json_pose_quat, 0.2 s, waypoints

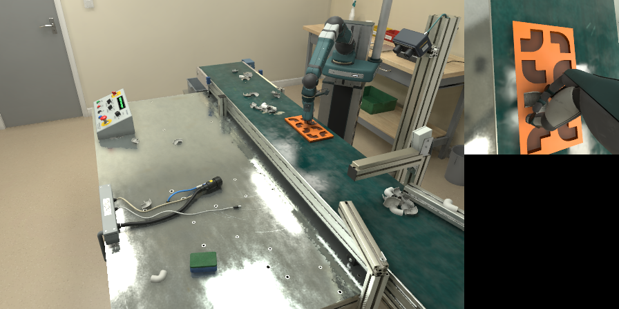R 613 -11 922, -60 -4 -80, 80 5 -60, 1, tips 18 24 125, 20 40 117, 5 40 64. Base. Camera 2286 436 1774, -74 -41 -53, -48 88 0
{"arm": {"position": [0.613, -0.011, 0.922], "rotation": [0.216, -0.648, -0.693, 0.232], "gripper": 0.001, "thumb": [0.018, 0.024, 0.125], "index": [0.020, 0.040, 0.117], "middle": [0.005, 0.040, 0.064]}, "base": [0.000, 0.000, 0.000]}

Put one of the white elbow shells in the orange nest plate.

{"arm": {"position": [0.612, -0.010, 0.927], "rotation": [0.218, -0.647, -0.693, 0.231], "gripper": 0.004, "index": [0.020, 0.044, 0.120]}}
